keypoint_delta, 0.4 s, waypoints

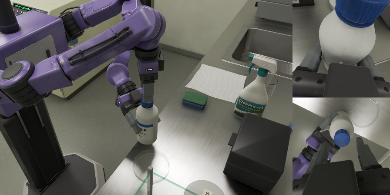R 2 466 582, 0 100 0, 12 0 -99, 61. L 3 610 581, 50 50 -71, -82 0 -58, 71. Camera 708, 0 65 76, 100 0 0

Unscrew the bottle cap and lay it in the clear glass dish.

R500532499500500500500500500 L499499500509500506493500494
